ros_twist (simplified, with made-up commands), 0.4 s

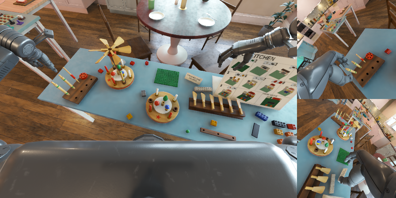R 432 -379 332, 0 0 -100, 42 91 0, 51, tips 15 14 124, 24 79 125, 6 80 125, -10 40 66, -21 39 60. L 456 500 295, 1 0 -100, -64 -77 0, 32, tips 15 -23 124, 23 -70 125, 6 -71 125, -10 -40 66, -22 -39 59. Base. Head 0 62. Camera 56 0 706, 47 0 -88, 0 -100 0

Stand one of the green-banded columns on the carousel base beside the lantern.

right_twist: {linear: {x: 0.000, y: 0.002, z: 0.001}, angular: {x: 0.00, y: 0.00, z: 0.00}}
right_gripper: {position: 0.051}
right_thumb: {thumb_x: 0.000, thumb_y: 0.000, thumb_z: 0.000}
right_index: {index_x: 0.000, index_y: 0.000, index_z: 0.000}
right_middle: {middle_x: 0.000, middle_y: 0.000, middle_z: 0.000}
right_ring: {ring_x: 0.000, ring_y: 0.000, ring_z: 0.000}
right_little: {little_x: 0.000, little_y: 0.000, little_z: 0.000}
left_twist: {linear: {x: -0.016, y: 0.185, z: -0.125}, angular: {x: 0.00, y: 0.00, z: 0.71}}
left_gripper: {position: 0.032}
left_thumb: {thumb_x: 0.000, thumb_y: 0.000, thumb_z: 0.000}
left_index: {index_x: 0.000, index_y: 0.000, index_z: 0.000}
left_middle: {middle_x: 0.000, middle_y: 0.000, middle_z: 0.000}
left_ring: {ring_x: 0.000, ring_y: 0.000, ring_z: 0.000}
left_little: {little_x: 0.000, little_y: 0.000, little_z: 0.000}
cmd_vel: {linear: {x: 0.000, y: 0.000}, angular: {z: 0.000}}
head: {pan: 0.00, tilt: 0.00}
